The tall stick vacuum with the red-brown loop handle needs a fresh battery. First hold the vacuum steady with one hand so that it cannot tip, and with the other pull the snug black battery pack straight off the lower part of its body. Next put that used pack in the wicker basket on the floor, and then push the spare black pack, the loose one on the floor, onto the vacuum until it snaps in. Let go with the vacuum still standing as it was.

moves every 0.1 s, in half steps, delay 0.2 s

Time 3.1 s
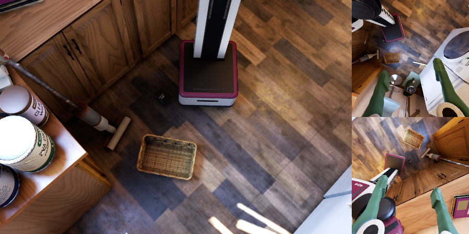C571 R485717444500600500400500503100e462673499 L626717438500600500600500497100e650673492

hold
R499512499503504497500 L504496499497498503500
R496534496507512493500 L509492494493496510500
R492554491512518489500 L514488489486496517500
R490570487513524485500 L520486483483494522500
R492578489514526483500 L522488476481492524500
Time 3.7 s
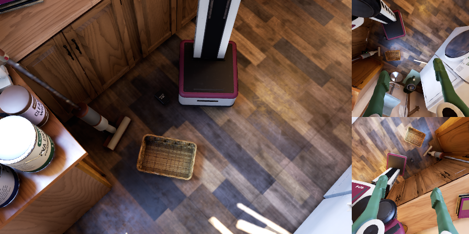C571 R484724443505600505401505511100e458676495 L628716437492600494600507499100e656678492

R492580491514526483500 L522492473484492524500
R492580491513528485500 L519496468485492525500
R492580494513530485500 L518502461485492525500
R493580496513530485500 L512506452487492527500
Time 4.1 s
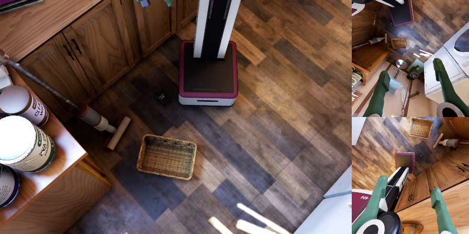C571 R482742441520597513407515533100e446688488 L633714430474594480596527503100e670693488

R494580497510528485500 L507510444488490528500
R496568499507524487500 L504512446493490524500e522578431
R497550500506520492500 L494512453497494517500
R497538500506516494500 L489510457497494514500
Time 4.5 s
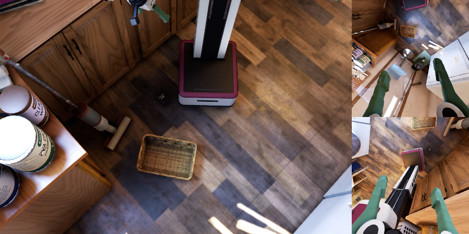C571 R481759441535592516418522553100e437704486 L635716419457585470588547506100e677710474

R497538500504514493500 L491510459498494513500
R499546504506518492500 L485512453500494514500
R497562506507524487500e481570515 L471516436500492520500
R496574504507530487500e484568524 L459522423504490521500
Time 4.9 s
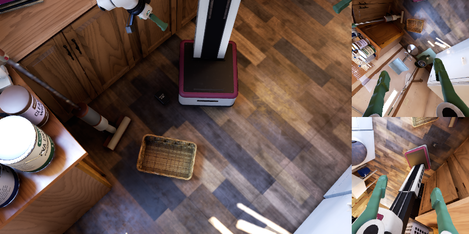C571 R481769441543589515428524565100e434712487 L632718409449579467582557509100e676721460

R493576504507532487500e491558528 L449522421507490519500
R494574508507532487500e494568531 L443522427507490516500
R498572510506532489500e497574537 L439522434505490514500
R498572513506532489500 L437520441505490511500
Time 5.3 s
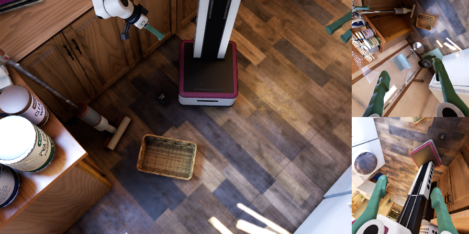C571 R480786442555583508448526581100e431729494 L621723392440573467572567518100e667731442

R498572513506534489500 L434520444508492509500
R500570514504534490500 L430520448510492507500
R498568513506534492500 L427522451510490507500
R498568516506534492500 L424522456510490504500
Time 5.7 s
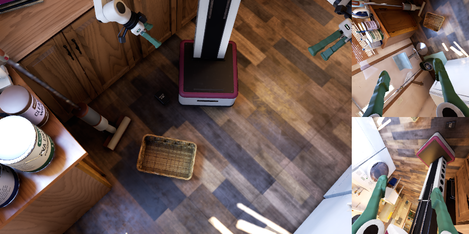C571 R480802445563578496473526593100e433745504 L606728379436571469565571527100e653737428

R501568516506532492500 L423522460510492504500
R503566517506534492500 L420524466511492503500
R503566517504534493500 L418524470511490500500
R501566518506534494500 L418524473510490499500
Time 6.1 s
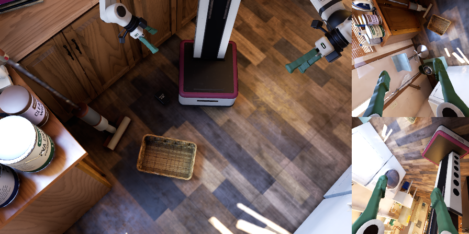C571 R480817449566573483501523597100e440759515 L588733370436571471561570538100e638741419

R503566517506534494500 L418526479509490497500
R503564517506534494500 L418526484509492497500
R504564518506534494500 L417528489507492496500
R505564517507534496500 L417528491507490496500
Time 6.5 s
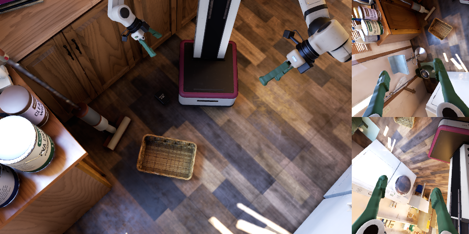C571 R480832452563571468527518595100e450770524 L569739365439575473559565547100e622743414

R507564519507534496500 L415528496507490493500
R507564519507534496500 L417530500506490492500
R508562517507534496500 L418532504506490492500
R508556517509532497500 L426528507504492493500
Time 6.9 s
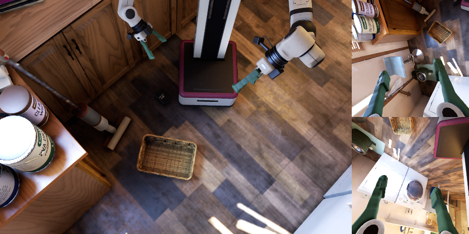C571 R482847456556570456552511585100e463778531 L550746365445580474559559555100e605744413

R507546513507526499500 L440522510503494494500
R506530509504516499500 L463516508501494496500
R503512503503508500500 L486506503
R500502500501502501500
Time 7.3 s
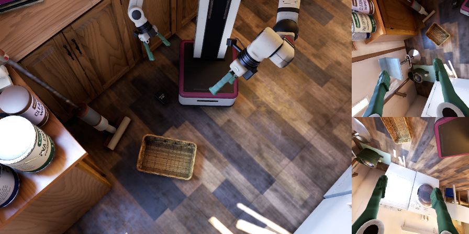C571 R483857459549571449568506573100e472783533 L536751367451583473559554560100e594744415

hold
hold
hold
hold
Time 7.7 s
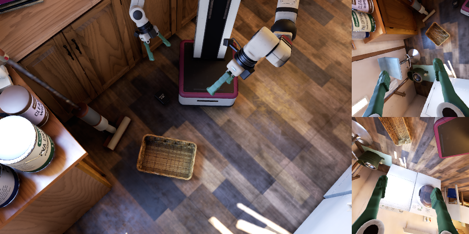C571 R484857459548572449568506573100e472783533 L536751367451583473559554560100e594745415

R500504500 L500504500
R500510500e500512500 L500512500e500510500
R501518501e499520501 L500518500e499518499
R500526500e499528501 L500526500e499524499
R500532500e500534500 L500532500e500532500
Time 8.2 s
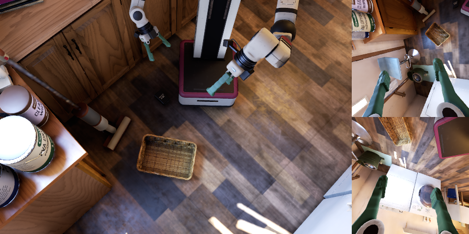C571 R484860459548572449568506573100e472786533 L536754367451583473559554560100e594747415

R500540500e501540499 L500540500e500538500
R500546500e503544497 L500546500e499544501
R500548500e504546496 L500550500e499546501
R500542500e501542499 L500544500e500542500
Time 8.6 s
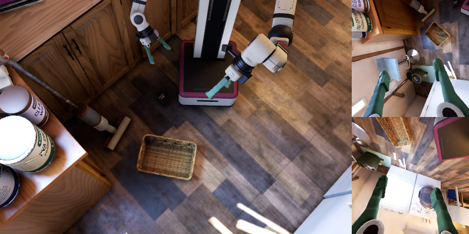C571 R483869459548572449568506573100e472794533 L536763367451583473559554560100e594756415

R500540500e500540500 L500540500e500540500
R501540501e500540500 L501538501e500538500
R501540501e500540500 L501540501e500538500
R500540500e500540500 L500540500e500540500
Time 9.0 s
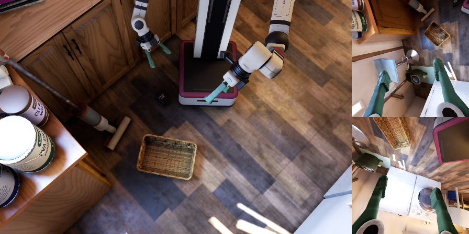C571 R484879459548572449568506573100e473804533 L536772367451583473559554560100e594765415

R500538500e500540500 L500538500e499538499
R500540500e500540500 L500540500e500538500
R500540500e500540500 L500540500e500538500
R500538500e499538501 L500538500e500536500
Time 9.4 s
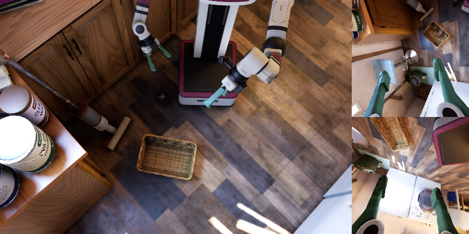C571 R484888459548572449568506573100e473813533 L536781366451583473559554560100e594774415

R500540500e500540500 L500540500e500538500
R500540500e500540500 L501540501e500538500
R500538500e499538501 L501538501e500538500
R500536500e499538501 L500536500e499536499
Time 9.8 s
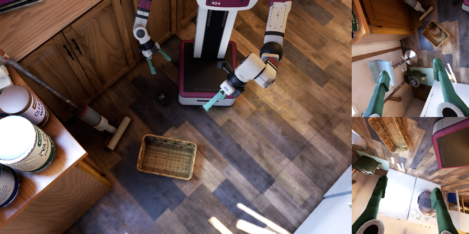C571 R484897459548572449568506573100e473822532 L536790367451583473559554560100e594783415

R500540500e500540500 L500540500e500538500
R500540500e500540500 L500540500e500538500
R500538500e499538501 L500538500e500536500
R501538501e500538500 L500538500e500538500
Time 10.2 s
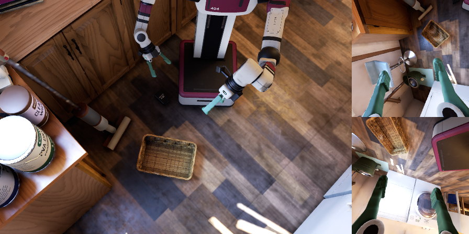C571 R484905459548572449568506573100e473831533 L536799367451583473559554560100e594792415

R501538501e500538500 L500538500e500538500
R500538500e500540500 L500540500e500538500
R500540500e500540500 L500540500e500538500
R500540500e500540500 L501540501e500538500
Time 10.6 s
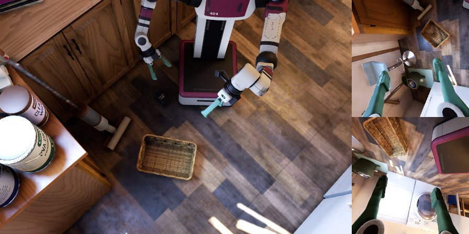C571 R484914459548572449568506573100e473839533 L536808366451583473559554560100e594801415

R500538500e499538501 L501536501e500536500
R500538500e499538501 L500538500e500536500
R500538500e499538501 L500538500e500538500
R500538500e500540500 L500540500e500538500
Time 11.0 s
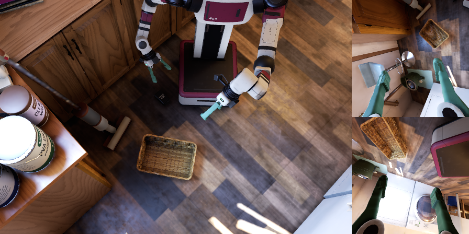C571 R484923459548572449568506573100e473848533 L536816367451583473559554560100e594810415

R500538500e500538500 L500538500e500536500
R500536500e500538500 L500536500e500536500
R500534500e499536501 L500534500e499534499
R499530501e496534504 L500530500e500530497
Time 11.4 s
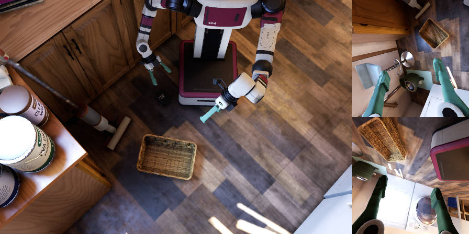C571 R484931459548572449568506573100e473857533 L536825366451583473559554560100e594818415

R500522500e494528506 L501524501e500524497
R500514500e497518503 L501514501
R500508500 L500506500
hold
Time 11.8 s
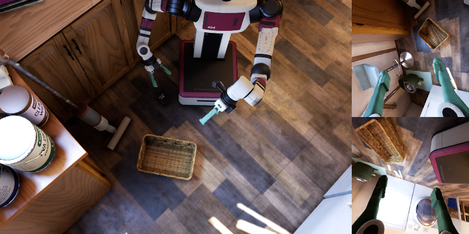C571 R483937459548572449568506573100e472863534 L536830367451583473559554560100e594824415

hold
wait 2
R500504500 L500502500
R500510500e500510500 L500508500e500508500
R500516500e499518501 L500518500e500516500
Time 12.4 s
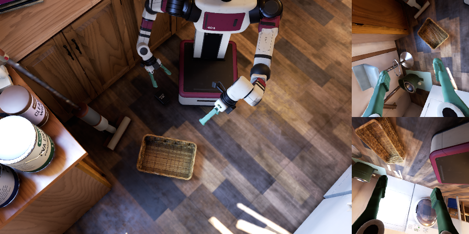C571 R484937459548572449568506573100e472863533 L536831367451583473559554560100e594824415

R500524500e499524501 L500524500e500524500
R500530500e500530500 L500530500e500530500
R500538500e501538499 L500538500e500538500
R500544500e503542497 L500546500e500544500
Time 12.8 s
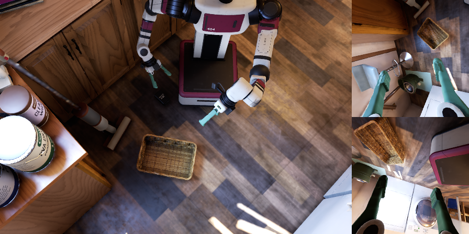C571 R484942459548572449568506573100e472868533 L535835367451583473559554560100e593829415

R500548500e504544496 L500548500e500546503
R500544500e503542497 L500544500e500542500
R501540501e500540500 L501540501e500540500
R501538501e499538501 L501538501e500538500
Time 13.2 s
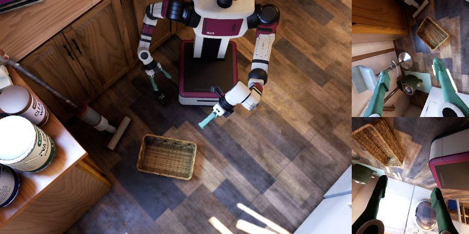C571 R483952459548572449568506573100e473878533 L535845366451583473559554560100e593839415

R500538500e500538500 L500538500e500538500
R500538500e499538501 L500538500e500536500
R500538500e499540501 L500540500e500538500
R499540501e500540500 L500540500e500540500
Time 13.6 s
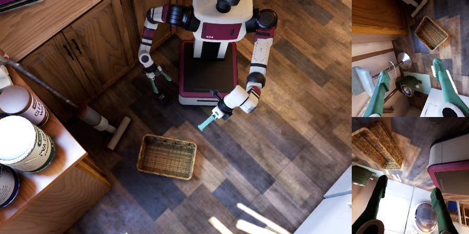C571 R484960459548572449568506573100e473887533 L536854367451583473559554560100e593848415

R500540500e500540500 L500538500e500538500
R500542500e501542499 L500542500e500540500
R500540500e500540500 L500540500e500538500
R500538500e499538501 L500538500e500538500
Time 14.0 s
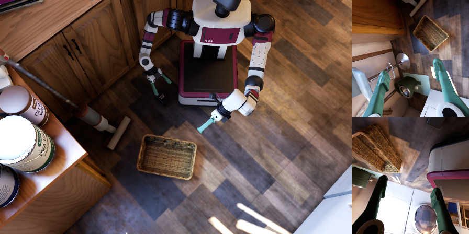C571 R484969459548572449568506573100e473896533 L535863367451583473559554560100e593857415

R500540500e500540500 L501540501e500540500
R500540500e500540500 L501540501e500540500
R500538500e500540500 L500540500e500538500
R500536500e499538501 L500538500e499536499
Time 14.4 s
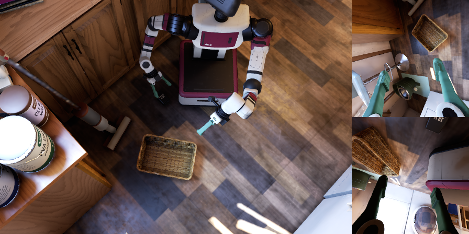C571 R484978459548572449568506573100e473905533 L536872367451583473559554560100e594866415

R500540500e500540500 L500540500e500538500
R500540500e500540500 L500538500e500538500
R500540500e500540500 L500540500e500538500
R500542500e500540500 L500542500e500540500
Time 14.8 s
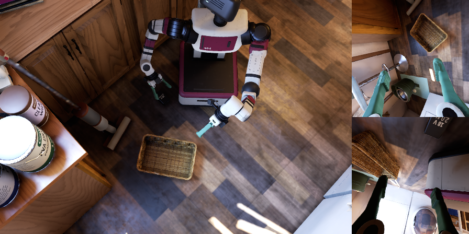C571 R484987459548572449568506573100e473913533 L536881367451583473559554560100e593875415

R500540500e500540500 L500542500e500540500
R500540500e500540500 L500540500e500538500
R500538500e500538500 L500538500e500536500
R500536500e500538500 L500536500e500536500
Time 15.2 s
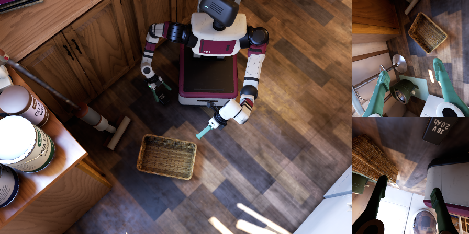C571 R484996459548572449568506573100e473923533 L536890367451583473559554560100e594884415

R500536500e500538500 L500536500e500536500
R500538500e500538500 L501536501e500536500
R500536500e499538501 L501536501e500536500
R500538500e500538503 L500540500e500538500
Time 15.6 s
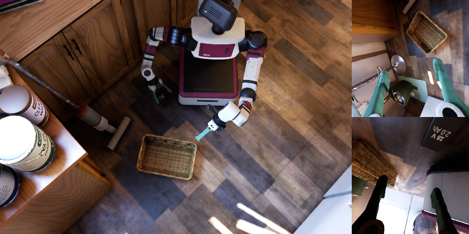C571 R483999459548572449568506573100e473931532 L535898367451583473559554560100e594892415

R500538503e500538503 L500538500e500536500
R500534500e499536504 L500534500e499532499
R500526500e494532506 L500526500e500526497
R500518500e496522504 L500518500e500518497
